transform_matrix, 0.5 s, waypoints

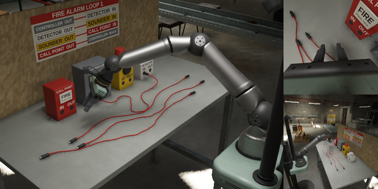R 659 381 102, 32 47 -82, 83 -56 0, 32. Camera -378 1215 857, 58 -67 -47, -76 -66 0
matrix: 0.458 0.830 0.319 0.659 0.686 -0.558 0.467 0.381 0.566 0.005 -0.825 0.102; gripper: 0.032

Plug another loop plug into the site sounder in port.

matrix: 0.048 0.998 0.030 0.617 0.820 -0.057 0.570 0.472 0.571 -0.003 -0.821 0.071
